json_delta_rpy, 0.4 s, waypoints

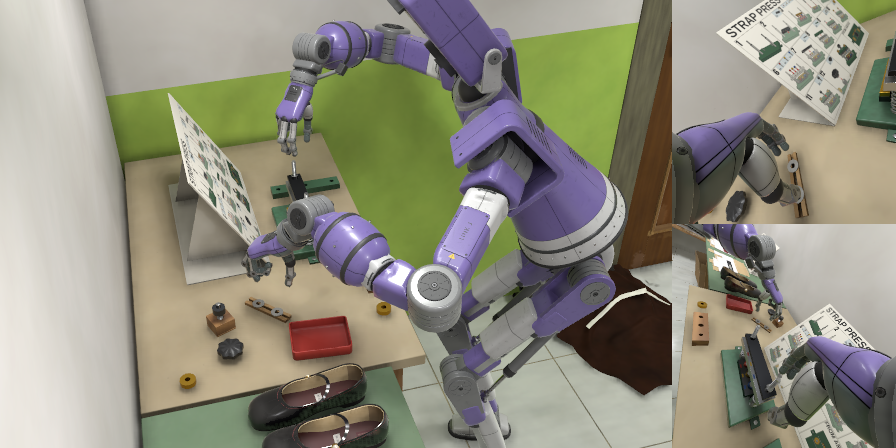R 487 -137 193, -2 2 -100, 49 87 1, 51, tips 15 15 124, 24 81 125, 7 81 125, -10 40 66. L 528 219 83, 0 0 -100, -94 35 0, 53, tips 15 -13 124, 24 -80 125, 6 -81 125, -10 -41 66. Base. Camera 335 1490 1155, 4 -80 -59, -100 -2 -3

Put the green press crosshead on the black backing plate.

{"right": {"position": {"x": 1.1, "y": -58.0, "z": -30.7}, "rotation": {"roll": -0.9, "pitch": -0.6, "yaw": 28.8}, "grip": 0.55, "thumb": {"thumb_x": 0.2, "thumb_y": -2.0, "thumb_z": -0.2}, "index": {"index_x": 0.0, "index_y": -0.1, "index_z": -0.1}, "middle": {"middle_x": 0.0, "middle_y": -0.4, "middle_z": 0.3}, "ring": {"ring_x": 0.0, "ring_y": 0.0, "ring_z": 0.3}}, "left": {"position": {"x": 0.0, "y": 0.1, "z": -0.1}, "thumb": {"thumb_x": 0.1, "thumb_y": -0.1, "thumb_z": 0.0}, "index": {"index_x": 0.0, "index_y": -0.1, "index_z": 0.0}, "ring": {"ring_x": 0.0, "ring_y": 0.0, "ring_z": 0.1}}}
